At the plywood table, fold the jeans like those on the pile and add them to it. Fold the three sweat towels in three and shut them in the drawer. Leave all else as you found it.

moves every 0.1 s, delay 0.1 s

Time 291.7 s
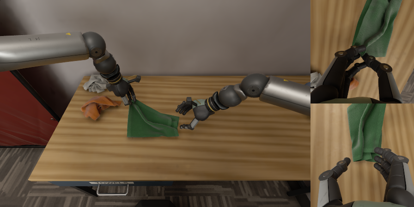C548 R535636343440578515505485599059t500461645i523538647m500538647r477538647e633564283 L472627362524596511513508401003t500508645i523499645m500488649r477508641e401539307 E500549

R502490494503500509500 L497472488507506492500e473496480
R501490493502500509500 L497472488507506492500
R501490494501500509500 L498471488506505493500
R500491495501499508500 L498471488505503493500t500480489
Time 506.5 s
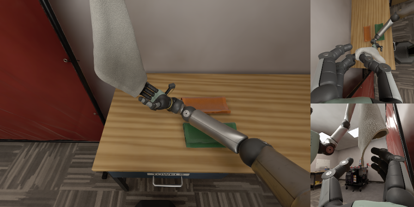C548 R488597344428435474465500594044t500468645i523530647m500530647r477530647e587615292 L470488348560575527492539408000t500501641i523467647m500486648r477476647e414480265 E500549

R493492496
R496495497
R499498498
hold
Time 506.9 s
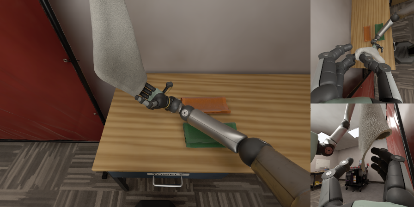C548 R485595343428435474465500594044t500468645i523530647m500530647r477530647e586615292 L470488348560575527492539408000t500501641i523467647m500486648r477476647e414480265 E500549

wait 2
Rt500513500i500495500m500493501r500491500
Rt500516498m500488498
Rt500518496m500488497
Rt500518495m500488497
Rt500517495i500499500m500488496
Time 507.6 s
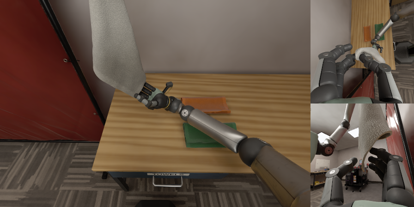C548 R485595343428435474465500594022t500481644i523526647m500521645r477523647e586615292 L470488348560575527492539408000t500501641i523467647m500486648r477476647e414480265 E500549

Rt500515495m500489496
Rt500514495m500489495
Rt500513494m500489495
hold
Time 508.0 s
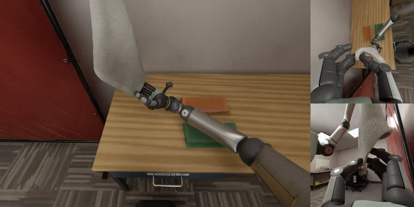C548 R485595343428435474465500594001t500494641i523525647m500513643r477521647e586615292 L470488348560575527492539408000t500501641i523467647m500486648r477476647e414480265 E500549

Rm500489495
hold
hold
Rm500489495
hold
Rt500510495
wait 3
R501498499 L500500498500500499500
R503495499501501497500 L497504498
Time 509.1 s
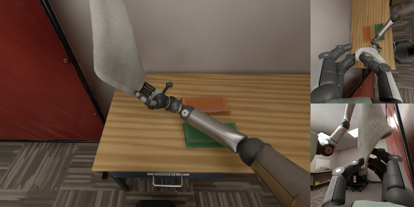C548 R485595343428435474465500594001t500497640i523525647m500516643r477521647e586615292 L470488348560575527492539408000t500501641i523467647m500486648r477476647e414480265 E500549

R505493500502502494500 L492510498499500498500e481509500
R508489500503503490500 L487515498499499497500
R510486499503504486500e531480502 L482519499498499496500
R512485499504504485500m500489496e531479500 L481521499498500496500
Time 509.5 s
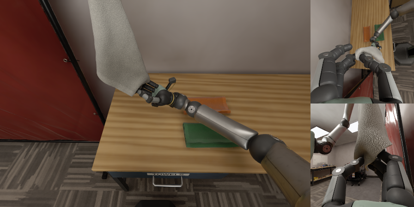C548 R488591344420445474469501595001t500497640i523525647m500516643r477521647e593610293 L466494348563573526494538408000t500501641i523467647m500486648r477476647e405484264 E500549

R512485500504504485500 L482522499498500496500
R512484500504504485500 L482521498498500496500
R512484499504504485500 L482521498498500496500
R511484499504504485500 L482522499498500496500
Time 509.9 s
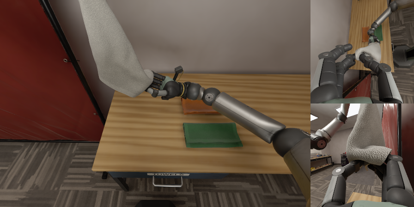C548 R493585344409466477475503597001t500497640i523525647m500516643r477521647e607600293 L457503348567570524496536407000t500501641i523467647m500486648r477476647e392493265 E500549

R511484500503504485500 L482523499497500496500
R510484500503504485500 L483524499497500496500
R510483499504504485500 L484527498498500496500
R510482499504504485500 L485532498497500495500
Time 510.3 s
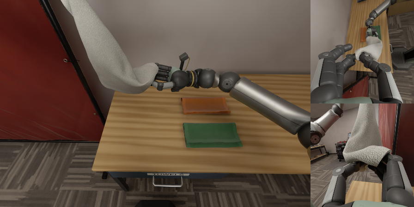C548 R497579345402489482482503598001t500497640i523525647m500516643r477521647e617588292 L449514348571567522499532405000t500501641i523467647m500486648r477476647e382503265 E500549

R510480500504504485500 L485537498496500495500
R509480500504504485500 L486539498496500495500
R508481500504504485500e507465504 L487539498497500494500
R508481499504503484500 L487538498497501494500
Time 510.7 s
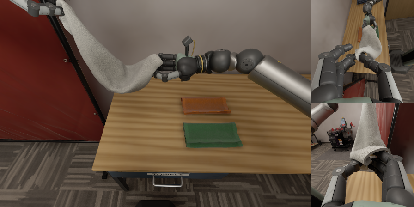C548 R501571345401512489488500599001t500498640i523525647m500516643r477521647e623574292 L443531347576562518501527404000t500501641i523467647m500486648r477476647e373517264 E500549

R508480499503504484500 L487538498496501495500
R507479499503504485500 L487540498496500495500e490522494
R507480500504504485500 L488539498496500495500
R505480499504504485500 L490539497496500495500
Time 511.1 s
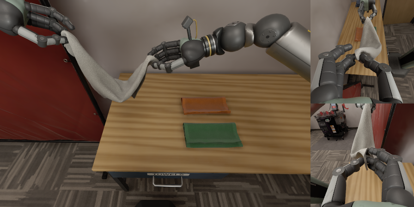C548 R504563346406535495494498600001t500498640i523525647m500516643r477521647e625560294 L437549347581556514503521402000t500501641i523467647m500486648r477476647e366529261 E500549

R504481499504504485500 L493539498497500495500
R503482500504504485500 L496539498497500495500
R502482499504504485500 L499538497497501495500
R501483499504504484500 L501538497498501495500
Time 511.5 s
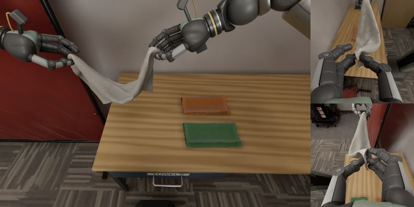C548 R505556346417555504499492600001t500498640i523525647m500516643r477521647e621546297 L435566347586550511503516401000t500501641i523467647m500486648r477476647e363538259 E500549

R501483499504504484500 L502537497498500495500
R500482498503504485500e477459504 L503537496497500495500
R499483498503504485500e477457500 L503537496497500495500e499509501
R499483499504504485500e474457498 L503538497498500495500
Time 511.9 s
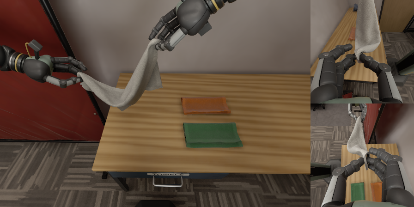C548 R505549346432573511503487599001t500498640i523525647m500516643r477521647e613529299 L436583345589544508504511401000t500501641i523467647m500486648r477476647e362545258 E500549

R499483499504504485500e473457495 L503537497498500495500
R499486498503504487500e475461491 L502532497498500496500
R500487498503504489500e477465489 L502527498498500496500
R501490498503503491500e482474491 L503521498
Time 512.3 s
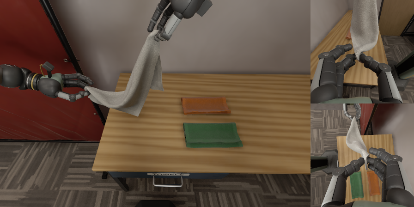C548 R505543346450584519505481598001t500498640i523525647m500516643r477521647e603510297 L436598345592538506504508400000t500501641i523467647m500486648r477476647e362549259 E500549

R501492499502501494500e486481493 L502514498499500498500
R502496499501501497500 L502506498
L501501499
hold
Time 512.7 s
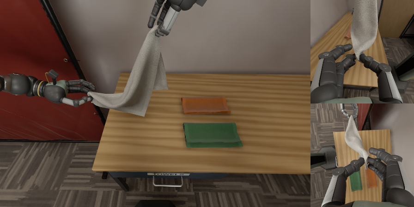C548 R505541346457588522506479598001t500498640i523525647m500516643r477521647e597502293 L437604344593535506504506400000t500501641i523467647m500486648r477476647e362552260 E500549

hold
hold
hold
hold
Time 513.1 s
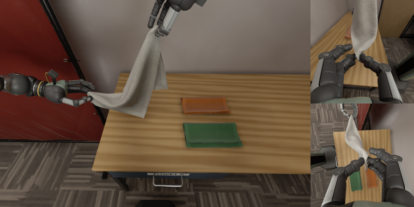C548 R505541346457588522506479598001t500498640i523525647m500516643r477521647e597502293 L437604345593535506504506400000t500501641i523467647m500486648r477476647e362552260 E500549

hold
hold
hold
hold
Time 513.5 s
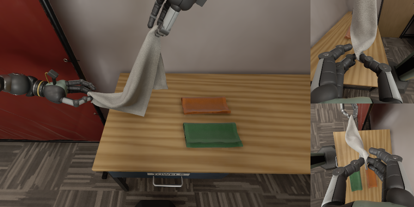C548 R505541346457588522506479598001t500498640i523525647m500516643r477521647e597502293 L437604345593535506504506400000t500501641i523467647m500486648r477476647e362552260 E500549

hold
hold
hold
hold
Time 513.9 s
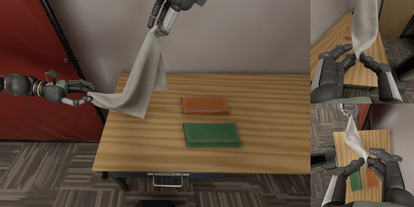C548 R505541346457588522506479598001t500498640i523525647m500516643r477521647e597502293 L437604345593535506504506400000t500501641i523467647m500486648r477476647e362552260 E500549

L506501499t500523505i500514500m500495498r500506500
L509502498t500530504i500511499m500490497r500502500
L503497498500501498500t500537503i500505499m500485497r500498500
L494490499499501495500t500523501i500495500m500486500r500492500
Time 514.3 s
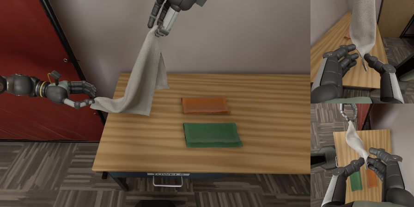C548 R505541346457588522506479598001t500498640i523525647m500516643r477521647e597502293 L439605344594535505503506400020t500519644i523477647m500481646r477478647e362552261 E500549

L487487499499501494500t500512500i500490500m500489501r500490500
L484486499499501494500t500503500m500493501r500492500
L486487499499501494500r500495500
L489490499500501496500
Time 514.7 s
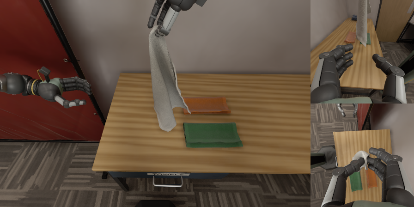C548 R505541346457588522506479598001t500498640i523525647m500516643r477521647e597502293 L433599344596527504503504400049t500535645i523468647m500468646r477469647e362553260 E500549

L492492499500500497500
L495493499500500498500
L498496499
L500498499500500499500
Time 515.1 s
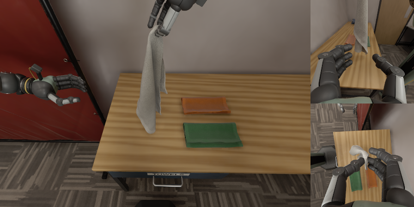C548 R505541346457588522506479598001t500498640i523525647m500516643r477521647e597502293 L429596344597523503502504400050t500535645i523467646m500467646r477467647e362553259 E500549

hold
hold
hold
hold
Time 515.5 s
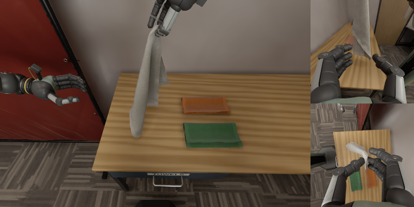C548 R505541346457588522506479598001t500498640i523525647m500516643r477521647e597502293 L429596344598522503502504400050t500535645i523467646m500467646r477467647e362553259 E500549

hold
hold
hold
hold
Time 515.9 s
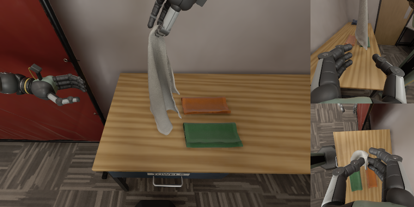C548 R505541346457588522506479598001t500498640i523525647m500516643r477521647e597502293 L429596344598522503502504400050t500535645i523467646m500467646r477467647e362553259 E500549

hold
hold
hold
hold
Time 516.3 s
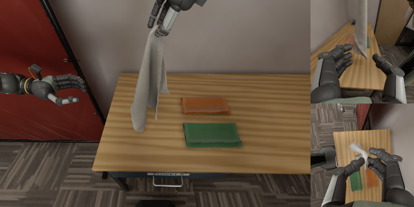C548 R505541346457588522506479598001t500498640i523525647m500516643r477521647e597502293 L429596344598522503502504400050t500535645i523467646m500467646r477467647e362553259 E500549

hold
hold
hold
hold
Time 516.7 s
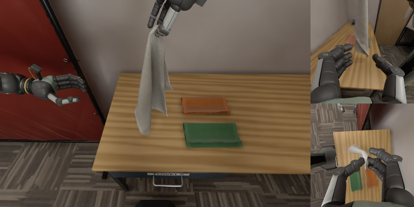C548 R505541346457588522506479598001t500498640i523525647m500516643r477521647e597502293 L429596344598522503502504400050t500535645i523467646m500467646r477467647e362553259 E500549

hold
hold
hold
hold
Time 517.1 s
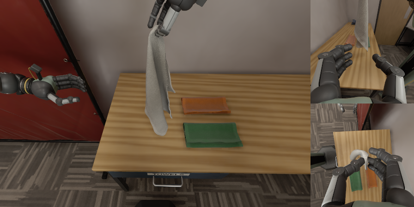C548 R505541346457588522506479598001t500498640i523525647m500516643r477521647e597502293 L429596344598522503502504400050t500535645i523467646m500467646r477467647e362553259 E500549

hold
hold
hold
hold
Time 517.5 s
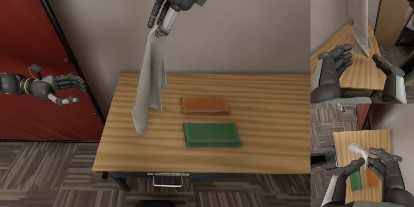C548 R505541346457588522506479598001t500498640i523525647m500516643r477521647e597502293 L429596344598522503502504400050t500535645i523467646m500467646r477467647e362553259 E500549

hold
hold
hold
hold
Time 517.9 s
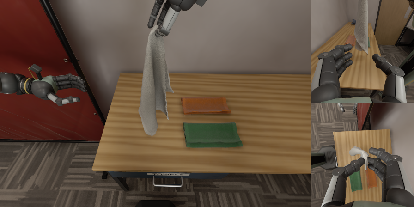C548 R505541346457588522506479598001t500498640i523525647m500516643r477521647e597502293 L429596344598522503502504400050t500535645i523467646m500467646r477467647e362553259 E500549

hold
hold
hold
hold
